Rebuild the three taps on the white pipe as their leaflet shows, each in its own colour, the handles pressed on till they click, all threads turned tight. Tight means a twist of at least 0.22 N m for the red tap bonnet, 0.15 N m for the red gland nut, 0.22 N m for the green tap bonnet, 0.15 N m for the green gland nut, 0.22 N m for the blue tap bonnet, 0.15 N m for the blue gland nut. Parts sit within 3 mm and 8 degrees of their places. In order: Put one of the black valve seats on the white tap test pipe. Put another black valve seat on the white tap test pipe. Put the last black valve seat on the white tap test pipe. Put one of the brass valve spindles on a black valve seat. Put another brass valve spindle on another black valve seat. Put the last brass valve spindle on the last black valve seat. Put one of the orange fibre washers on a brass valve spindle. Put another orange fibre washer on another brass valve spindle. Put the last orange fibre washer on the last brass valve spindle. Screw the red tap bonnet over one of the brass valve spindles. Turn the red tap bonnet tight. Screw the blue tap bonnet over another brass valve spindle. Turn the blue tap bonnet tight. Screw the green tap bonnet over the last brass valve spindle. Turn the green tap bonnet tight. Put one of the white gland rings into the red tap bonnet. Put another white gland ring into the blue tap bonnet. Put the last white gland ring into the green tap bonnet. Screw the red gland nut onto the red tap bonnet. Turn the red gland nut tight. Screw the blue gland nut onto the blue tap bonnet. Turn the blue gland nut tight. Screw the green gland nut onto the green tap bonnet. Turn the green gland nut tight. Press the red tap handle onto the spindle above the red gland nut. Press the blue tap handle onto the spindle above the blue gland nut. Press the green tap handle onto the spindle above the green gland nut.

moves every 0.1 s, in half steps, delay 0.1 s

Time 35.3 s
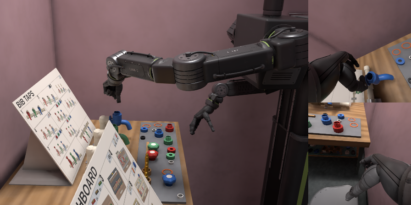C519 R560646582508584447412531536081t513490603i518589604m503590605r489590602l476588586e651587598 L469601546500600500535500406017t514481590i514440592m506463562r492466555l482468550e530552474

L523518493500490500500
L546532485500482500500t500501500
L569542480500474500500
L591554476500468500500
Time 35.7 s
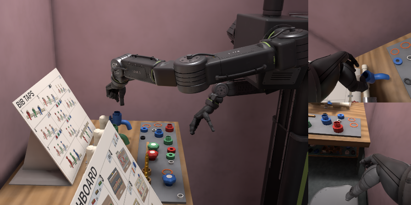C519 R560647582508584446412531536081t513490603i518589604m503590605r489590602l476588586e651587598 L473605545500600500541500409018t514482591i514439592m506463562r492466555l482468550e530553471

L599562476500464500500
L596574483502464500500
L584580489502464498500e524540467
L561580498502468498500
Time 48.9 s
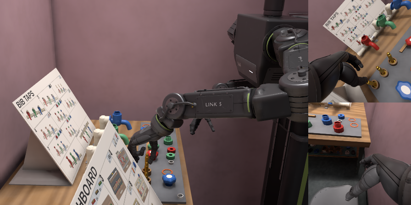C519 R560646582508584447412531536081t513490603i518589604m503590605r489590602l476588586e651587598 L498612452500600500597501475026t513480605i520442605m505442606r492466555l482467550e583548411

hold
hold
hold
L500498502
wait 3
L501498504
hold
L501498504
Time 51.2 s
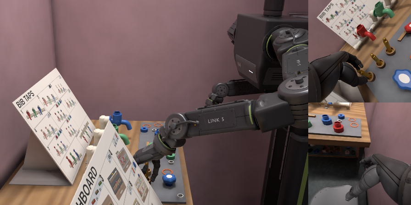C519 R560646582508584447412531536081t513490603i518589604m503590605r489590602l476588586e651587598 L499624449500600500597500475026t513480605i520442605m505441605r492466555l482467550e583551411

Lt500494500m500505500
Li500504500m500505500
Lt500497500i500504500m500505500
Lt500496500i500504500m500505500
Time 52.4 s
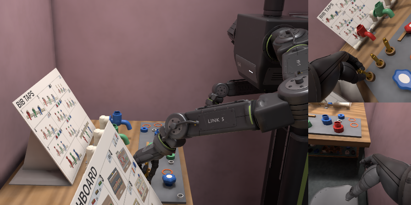C519 R560646582508584447412531536081t513490603i518589604m503590605r489590602l476588586e651587598 L499624449500600500597500475006t513471605i520452605m505453605r492466555l482467550e583551411

L500496502l501500498
L500488502t501491498r500500498l501500498
L500476502i499505498m500504498r500500498
L502464502e503480495
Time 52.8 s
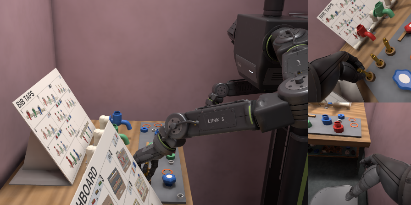C519 R560646582508584447412531536081t513490603i518589604m503590605r489590602l476588586e651587598 L499623449500600500597500475004t513469604i520451605m505454605r492466552l483467547e583551411

L502458502t500492497r500500498l500500498
L502460502
L502466502t500490496i499506498m500504498r500500498l500500498
L500478502t500489496m500505498r500499498l500499499
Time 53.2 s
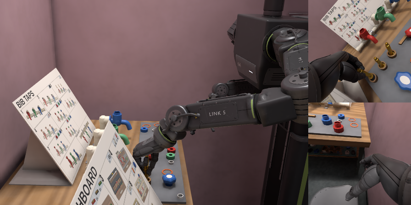C519 R560646582508584447412531536081t513490603i518589604m503590605r489590602l476588586e651587598 L499617449500600500597500475004t513469605i520451605m505454605r492466550l483467545e584548410

Lt500488496i498507498l500499499
Li498507498
Lr499499499l500499499
hold
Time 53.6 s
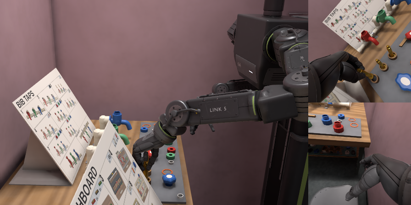C519 R560646582508584447412531536081t513490603i518589604m503590605r489590602l476588586e651587598 L499615449500600500597500475003t513469604i520451605m505454605r492465548l482466544e584547410

hold
L490488512500496500500
L479476527500492500500
L456456547500486500500
L442438567500480500500
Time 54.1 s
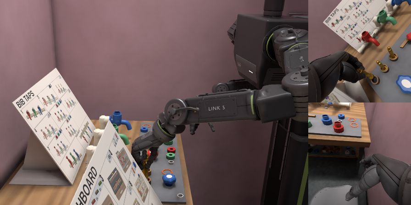C519 R560646582508584447412531536081t513490603i518589604m503590605r489590602l476588586e651587598 L498614450500600500597500477003t513469604i520451605m505454605r491464547l482466543e583547411

L428422578500474500500
L421416585500472500500
L418414590502470500500
L418420590502472500500
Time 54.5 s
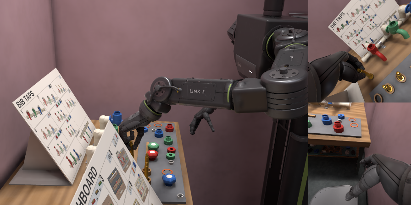C519 R560646582508584447412531536081t513490603i518589604m503590605r489590602l476588586e651587598 L487603461500600501599500489003t513469604i520451605m505454605r491464547l482466543e571548415

L423436585500474500500
L432454577500478500500e414488568
L449478559500484502500
L465496542500488502500
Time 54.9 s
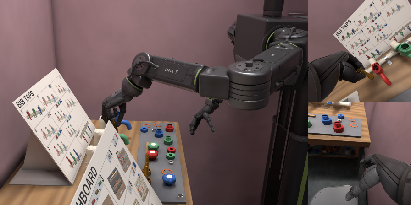C519 R560646582508584447412531536081t513490603i518589604m503590605r489590602l476588586e651587598 L474592475501600502600499504003t512468604i520451605m505454605r491464547l482466543e555547426

L482504524
hold
hold
hold
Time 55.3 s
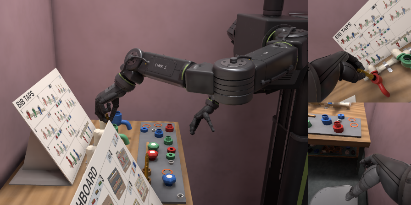C519 R560646582508584447412531536081t513490603i518589604m503590605r489590602l476588586e651587598 L469592480501600502600499509003t512468604i520451605m505454605r491464547l482466543e549547431

hold
hold
hold
L502498498
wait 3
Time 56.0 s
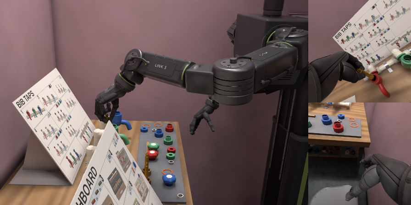C519 R560646582508584447412531536081t513490603i518589604m503590605r489590602l476588586e651587598 L469592480500600502600500509003t512468604i520451605m505454605r491464547l482466543e549547431

hold
L504508501498500502500
L505518503497500505500
L505532503495500507500
L503538504
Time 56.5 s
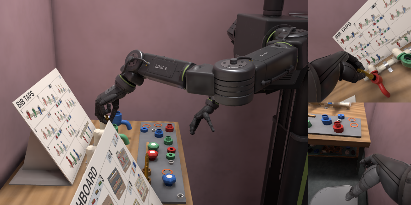C519 R560646582508584447412531536081t513490603i518589604m503590605r489590602l476588586e651587598 L469593480499600501600501509003t512468604i520451605m505454605r491464547l482466543e549547431

L502540502
L502534500
L502526500
L502518502
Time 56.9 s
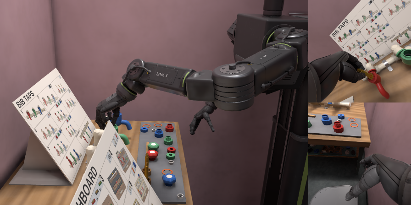C519 R560646582508584447412531536081t513490603i518589604m503590605r489590602l476588586e651587598 L469600480497600500600503509003t512468604i520451605m505454605r491464547l482466543e550551431

hold
L502504502
hold
hold
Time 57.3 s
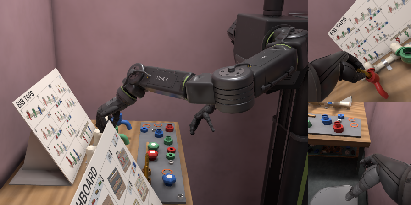C519 R560646582508584447412531536081t513490603i518589604m503590605r489590602l476588586e651587598 L469602480497600500600503509003t512468604i520451605m505454605r491464547l482466543e550552432

Lt500492497i499506498m500504498
Lt500497499i500502499m500501499
Lt500501500i500499500m500499500
Lt500501500i500498500m500498500
Lt500502500i500498500m500498500
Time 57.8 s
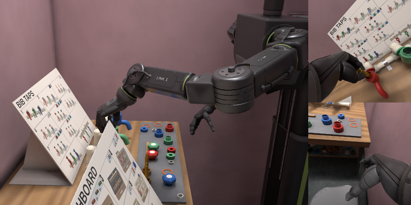C519 R560646582508584447412531536081t513490603i518589604m503590605r489590602l476588586e651587598 L469602480497600500600503509005t512470605i520451605m505454605r491464547l482466543e550552432

Lt500502500i500498500m500497500
L502488500500500498500t500505500i500494500m500492500r500500501l500500501
L502478500499500496500t500507500i500493500m500491500r500501504l500500502
L500464500501500496500i500496500r500501503l500501502
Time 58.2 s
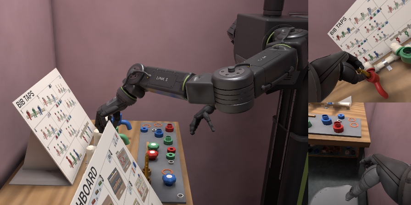C519 R560646582508584447412531536081t513490603i518589604m503590605r489590602l476588586e651587598 L469602480497600500600503509011t512472605i520447605m505450605r491464548l482466543e550552432

L500456502501500496500m500497500r500502503l500501505
L500458502r500502503e496478499
L502466502e496478499
L502478502r500500502l501500502
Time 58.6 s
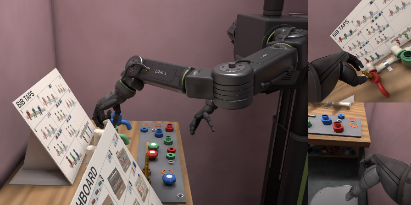C519 R560646582508584447412531536081t513490603i518589604m503590605r489590602l476588586e651587598 L469596480500600500600500509022t512478605i520443605m505443605r491467552l482467548e549549432

hold
Lr500500501
Lr500500501
hold
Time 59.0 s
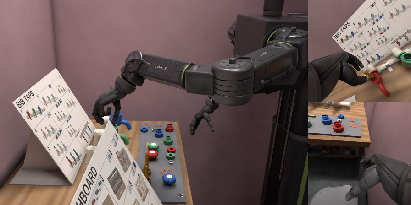C519 R560646582508584447412531536081t513490603i518589604m503590605r489590602l476588586e651587598 L469594480500600500600500509022t512478605i520443605m505443605r492467555l482467550e549547431

Lr500499501
L508496498t500502500i500498500m500498500
L518488496
L542490494
L569500490
L591520488
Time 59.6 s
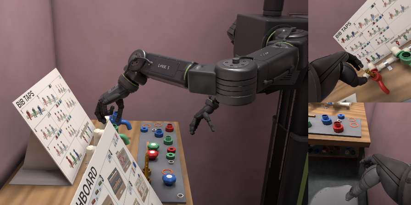C519 R560646582508584447412531536081t513490603i518589604m503590605r489590602l476588586e651587598 L473593479500600500600500509026t512480605i520441605m505441605r492466555l482467550e550547430

L603542486
L602562488
L594576491
L581580496e544524477
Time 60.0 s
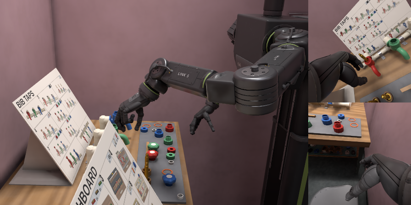C519 R560646582508584447412531536081t513490603i518589604m503590605r489590602l476588586e651587598 L488599477499600500600501510026t512480605i520441605m505441605r492466555l482467550e560549422

L563574498
L545562499
L531548500
L518532500
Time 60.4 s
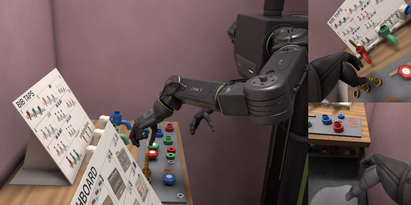C519 R560646582508584447412531536081t513490603i518589604m503590605r489590602l476588586e651587598 L497610477500600500600500509026t512480605i520441605m505441605r492466555l482467550e566553419

hold
L504506501
hold
hold
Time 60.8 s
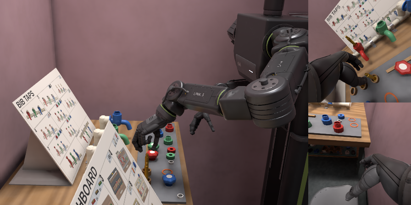C519 R560646582508584447412531536081t513490603i518589604m503590605r489590602l476588586e651587598 L500614477500600500600500509026t512480605i520441605m505441605r492466555l482467550e567555419

hold
L500512500
L500524500
L502538500
L502542500
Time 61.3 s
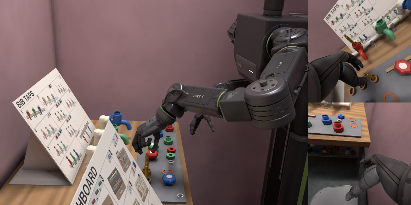C519 R560646582508584447412531536081t513490603i518589604m503590605r489590602l476588586e651587598 L499617476500600500600500509026t512480605i520441605m505441605r492466555l482467550e567555419

L502538500
L502528502
L502518502
hold
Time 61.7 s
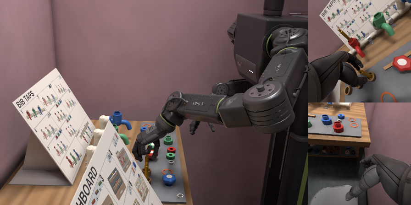C519 R560646582508584447412531536081t513490603i518589604m503590605r489590602l476588586e651587598 L500623476500600500600500509026t512480605i520441605m505441605r492466555l482467550e567558420

hold
Lt500496500i500503500m500503500
Lt500494500i500505500m500505500
Lm500505500
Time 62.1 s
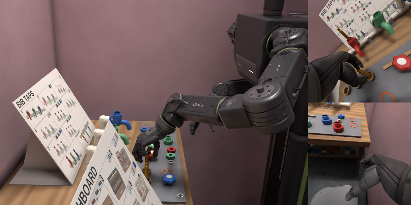C519 R560646582508584447412531536081t513490603i518589604m503590605r489590602l476588586e651587598 L500624476500600500600500509023t512479605i520443605m505442605r492466555l482467550e567559420

Lt500495500i500505500m500506500
Lt500495500i500505500m500506500
Lt500495500i500505500m500506500
Lt500495500i500505500m500506500
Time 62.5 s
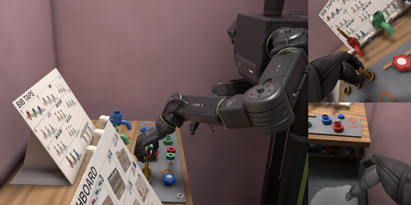C519 R560646582508584447412531536081t513490603i518589604m503590605r489590602l476588586e651587598 L500624476500600500600500509010t512472605i520449605m505450606r492466555l482467550e567559420

Lt500495500i500505500m500506500
Lt500500499i499501500m500506500
Lt501494498i499502499m500502498
Lt501489496i499504498m499503497r500500498l500500498
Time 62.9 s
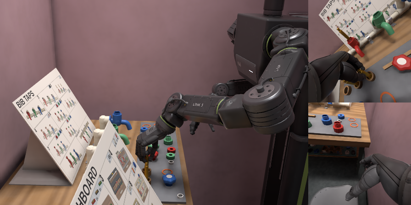C519 R560646582508584447412531536081t513490603i518589604m503590605r489590602l476588586e651587598 L500624476500600500600500509006t512472605i520452606m506455607r492466555l482467550e567559420

hold
L500496502r500500498
L502488502i498506498r500500498l501500498
L502476502r500500498
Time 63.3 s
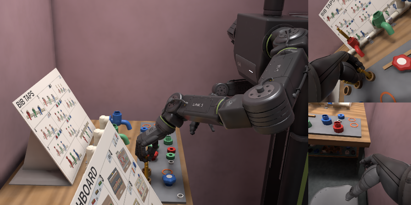C519 R560646582508584447412531536081t513490603i518589604m503590605r489590602l476588586e651587598 L500624476500600500600500509003t512468604i521451606m505455604r492466553l482467548e567559420

L502464502i498507498r500500498l501500498
L500458500
L500460500r500500498l500500498
L500466500t502491497i499508497r500500498e497480495
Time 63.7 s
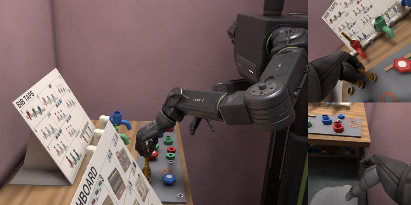C519 R560646582508584447412531536081t513490603i518589604m503590605r489590602l476588586e651587598 L500618476500600500600500509003t512469604i520451606m505455604r492466551l483467546e568557420

L502478502t502489496r500500498l500500498
Li498509496r500499498
Li498508497l500499499
Ll500499499
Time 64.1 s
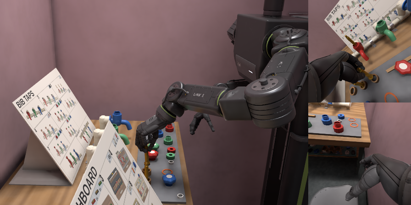C519 R560646582508584447412531536081t513490603i518589604m503590605r489590602l476588586e651587598 L500615476500600500600500509002t512468604i520451605m505455604r492466549l482467544e567555419

hold
hold
L493494514i498509497r500499499l500499499
L484486530500502500500
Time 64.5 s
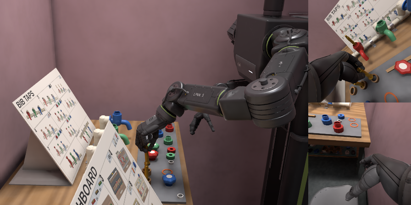C519 R560646582508584447412531536081t513490603i518589604m503590605r489590602l476588586e651587598 L500615476500600500600500509002t512468604i521451606m505455604r492466548l482466543e567555419

L468472555500506502500
L456460578502510502500
L446450596502512502500
L444444607502512502500e420492567
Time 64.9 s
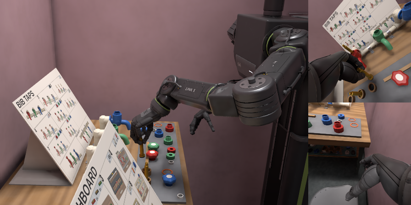C519 R560646582508584447412531536081t513490603i518589604m503590605r489590602l476588586e651587598 L494611485500600501600500506002t512468604i521451606m505455604r492465547l482465543e561555423

L445442611502512502500e419486573
L445442615503514504500e422482579
L448442616503514504500e425472582
L450444618505514503500e428460588
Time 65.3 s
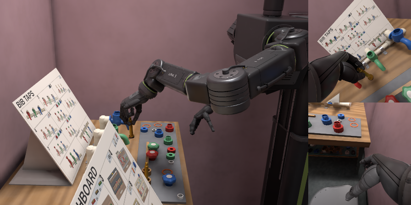C519 R560647582508584447412531536081t513490603i518589604m503590605r489590602l476588586e651587598 L484602503499600502600501499002t512468604i521451606m505455604r492465547l482465543e548554434

L453448622505512503500e433460593
L455452621505512503500t502490497i497510496r499499500
L459458622503512504500
L463466622503512504500
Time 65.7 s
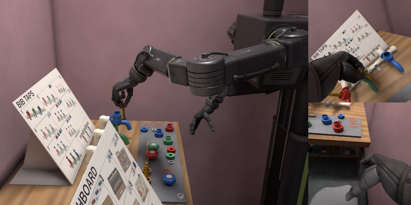C519 R560647582508584447412531536081t513490603i518589604m503590605r489590602l476588586e651587598 L476594523499600504600502492002t512468604i520451606m505455604r492464547l482465543e537548449

L469480610502512502500
L474492595502510502500m501501500
L482502571502508502500
L489508549
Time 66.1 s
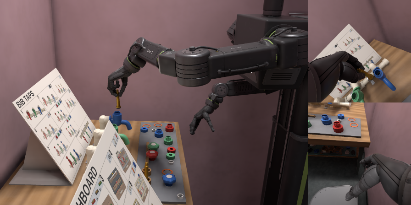C519 R560647582508584447412531536081t513490603i518589604m503590605r489590602l476588586e651587598 L471591540499600505599502485003t512468604i519451606m505455605r491464547l482465543e530547466

L495508525
L500506510502502502500
hold
hold
